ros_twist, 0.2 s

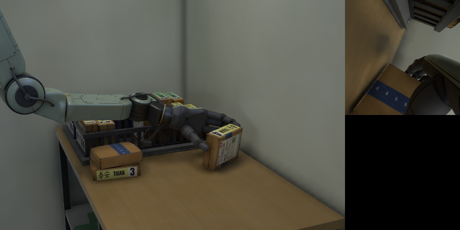R 726 -144 68, 36 -88 -32, 92 38 -3, 115, tips 22 -18 145, 28 133 143, 6 132 147, -16 131 144. Base. Camera -22 -1221 521, 46 84 -27, 88 -48 -1

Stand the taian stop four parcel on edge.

twist: {linear: {x: 0.000, y: 0.016, z: 0.008}, angular: {x: 0.00, y: 0.00, z: 0.00}}
gripper: {position: 0.115}
thumb: {thumb_x: 0.000, thumb_y: -0.013, thumb_z: -0.010}
index: {index_x: 0.001, index_y: 0.015, index_z: -0.007}
middle: {middle_x: 0.000, middle_y: 0.012, middle_z: -0.012}
ring: {ring_x: -0.001, ring_y: 0.010, ring_z: -0.009}
cmd_vel: {linear: {x: 0.000, y: 0.000}, angular: {z: 0.00}}
